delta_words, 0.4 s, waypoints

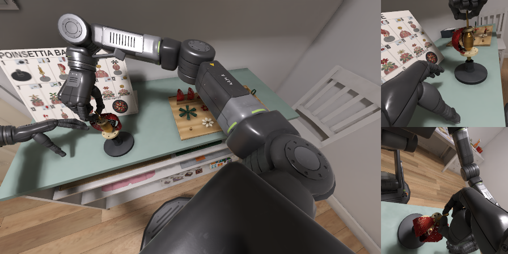R -276 327 268, -2 100 -8, -13 -9 -99, 0, tips 18 36 106, 19 52 108, 7 45 65, -10 41 58, -21 41 53. L -413 448 249, 54 84 -1, -46 29 -84, 96, tips 15 12 123, 21 -106 124, 4 -106 125, -13 -107 122, -28 -104 102. Base. Head -43 49. Camera 1309, 6 80 60, 100 -7 0

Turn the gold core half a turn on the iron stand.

R down 10 tipaway 0 open 1t500503499i500497498m500500500r500500500l500500500 L right 0 tipaway 0 B500500500
